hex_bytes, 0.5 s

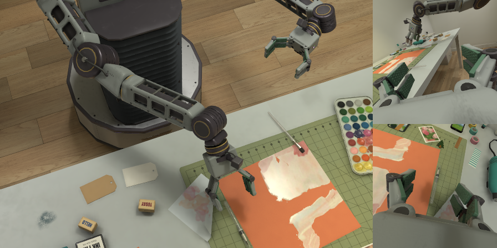R 129 1457 557, 31 71 -63, -90 2 -43, 90. L 298 1476 1016, -67 7 -74, -74 3 68, 112. Camera 1551, 0 88 48, 100 0 0

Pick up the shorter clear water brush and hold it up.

66B8669BF8177FE801B62800800800800800800000
